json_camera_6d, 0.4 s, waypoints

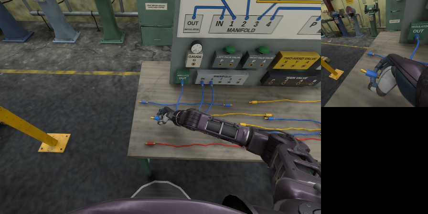R -16 58 664, -71 49 51, -2 -73 68, 3, tips 14 27 90, 16 48 91, 6 37 53, -8 35 47, -18 35 43. Base. Head 2 56. Camera 1447, 0 -56 -83
{"arm": {"position": [-0.016, 0.058, 0.664], "rotation": [-0.705, -0.472, -0.530, -0.019, -0.734, 0.679], "gripper": 0.003, "thumb": [0.014, 0.027, 0.090], "index": [0.016, 0.048, 0.091], "middle": [0.006, 0.037, 0.053], "ring": [-0.008, 0.035, 0.047], "little": [-0.018, 0.035, 0.043]}, "base": [0.000, 0.000, 0.000], "head": [0.027, 0.978]}

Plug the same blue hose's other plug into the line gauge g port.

{"arm": {"position": [0.022, 0.014, 0.656], "rotation": [-0.576, -0.711, -0.404, 0.110, -0.557, 0.824], "gripper": 0.000, "thumb": [0.018, 0.051, 0.074], "index": [0.021, 0.025, 0.074], "middle": [0.006, 0.038, 0.052], "ring": [-0.008, 0.035, 0.047], "little": [-0.018, 0.035, 0.043]}, "base": [0.000, 0.000, 0.000], "head": [0.027, 0.978]}
